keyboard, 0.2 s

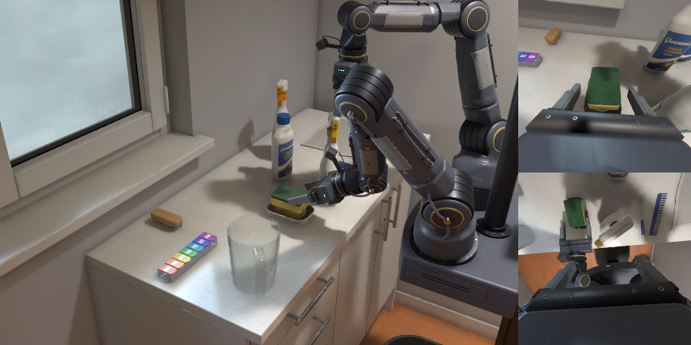R 230 495 1304, 0 100 0, 53 0 85, 110. L 115 730 1248, -73 50 46, 53 0 85, 88. Camera 813, 0 47 88, 100 0 0

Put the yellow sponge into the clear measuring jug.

L> a2 f16 w1
